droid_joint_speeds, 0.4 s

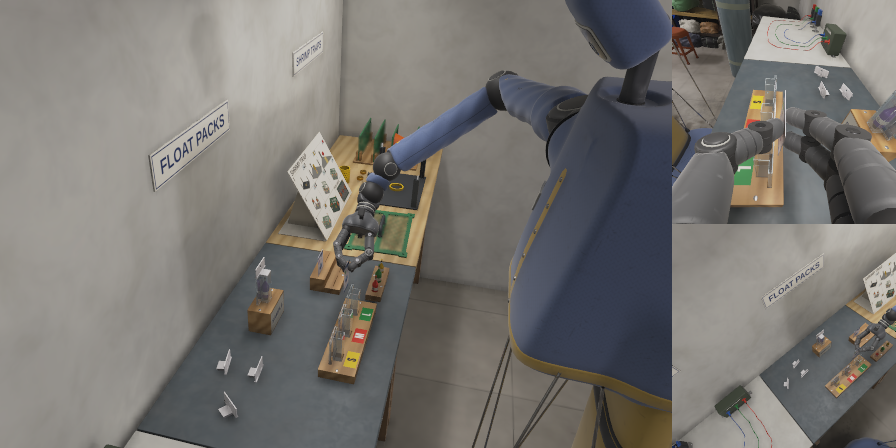R joints 67 76 -102 105 -25 40 124, 594 -328 187, 3 88 -47, 100 -1 4, 0, tips 0 -11 177, 15 10 178, -15 8 177. Torso joints 940. Base. Camera 288 994 1103, 22 -84 -50, -96 -27 3

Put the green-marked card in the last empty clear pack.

[-0.06, 0.06, 0.00, 0.09, 0.08, -0.12, -0.01, 1.00, 0.000, 0.000, 0.000, 0.000, 0.000, 0.000, 0.000, -0.004, -0.001, 0.000, 0.000, 0.000, 0.000]
